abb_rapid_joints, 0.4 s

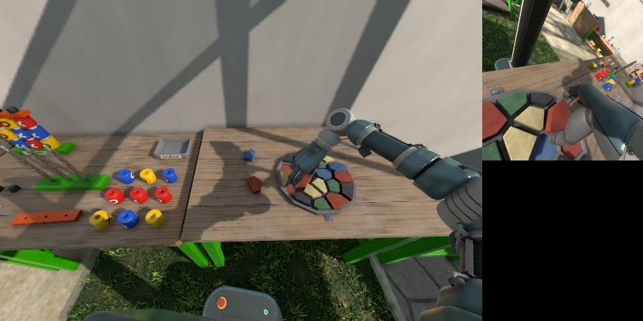R joints 80 45 -86 80 120 -90 -96, 508 -160 69, 0 0 -100, -63 78 0, 70, tips 15 4 125, 24 91 126, 6 89 125, -10 43 56, -22 42 50. Torso joints 611. Base. Camera 132 9 551, 66 10 -74, 15 -99 0
MoveAbsJ [80.3,45.5,-85.9,80.2,120.3,-89.6,-95.6], vmax, fine, tool0;
g_MoveTo 70.5;
Set_thumb [15.4,4.2,125.0];
Set_index [23.9,90.7,126.1];
Set_middle [6.0,88.7,125.4];
Set_ring [-10.0,43.4,55.7];
Set_little [-21.9,41.9,50.4];
Set_torso [611.0];
Set_base [0.0,0.0,0.0];

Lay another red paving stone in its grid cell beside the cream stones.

MoveAbsJ [80.1,42.2,-86.9,79.1,119.7,-91.9,-100.4], vmax, fine, tool0;
g_MoveTo 56.0;
Set_thumb [16.3,34.3,121.9];
Set_index [22.7,76.8,126.2];
Set_middle [6.0,71.3,123.1];
Set_ring [-10.3,42.8,56.0];
Set_little [-21.5,41.9,50.4];
Set_base [-0.1,0.0,0.0];
